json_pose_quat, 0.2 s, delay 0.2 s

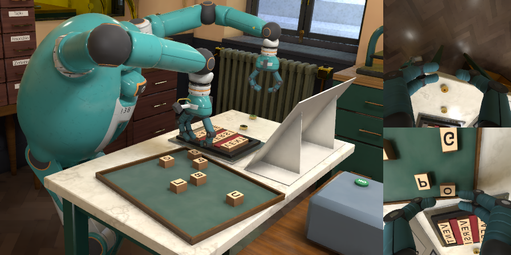R 435 -208 56, 1 0 -100, -82 58 -1, 38, tips 0 -28 129, 12 27 130, -12 27 131. L 557 366 81, 0 0 -100, 99 -13 0, 28, tips 0 23 130, 12 -22 131, -12 -22 131. Base. Camera 705 -1323 523, -23 91 -34, 96 27 6
{"right": {"position": [0.435, -0.208, 0.056], "rotation": [0.003, -0.459, 0.889, -0.002], "gripper": 0.038, "thumb": [0.000, -0.028, 0.129], "index": [0.012, 0.027, 0.130], "middle": [-0.012, 0.027, 0.131]}, "left": {"position": [0.557, 0.366, 0.081], "rotation": [0.003, -0.752, -0.659, 0.001], "gripper": 0.028, "thumb": [0.000, 0.023, 0.130], "index": [0.012, -0.022, 0.131], "middle": [-0.012, -0.022, 0.131]}, "base": [0.000, 0.000, 0.000]}

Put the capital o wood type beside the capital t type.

{"right": {"position": [0.432, -0.212, 0.051], "rotation": [0.002, -0.454, 0.891, -0.002]}, "left": {"position": [0.557, 0.366, 0.080], "thumb": [0.000, 0.024, 0.130]}}
